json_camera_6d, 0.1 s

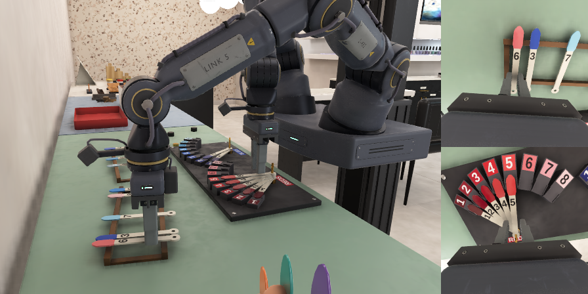R 92 47 833, -1 96 28, -26 -27 93, 24. L -115 145 565, -1 96 28, -16 -27 95, 12. Base. Camera 330, 1 -96 -27
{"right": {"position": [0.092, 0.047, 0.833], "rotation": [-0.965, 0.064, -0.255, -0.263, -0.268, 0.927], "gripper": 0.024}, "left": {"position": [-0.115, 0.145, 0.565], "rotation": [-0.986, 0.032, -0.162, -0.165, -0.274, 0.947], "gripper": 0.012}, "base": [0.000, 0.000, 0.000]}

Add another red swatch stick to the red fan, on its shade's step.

{"right": {"position": [0.088, 0.024, 0.830], "rotation": [-0.965, 0.064, -0.255, -0.263, -0.269, 0.926], "gripper": 0.024}, "left": {"position": [-0.108, 0.112, 0.567], "rotation": [-0.987, 0.031, -0.158, -0.160, -0.271, 0.949], "gripper": 0.000}, "base": [0.000, 0.000, 0.000]}
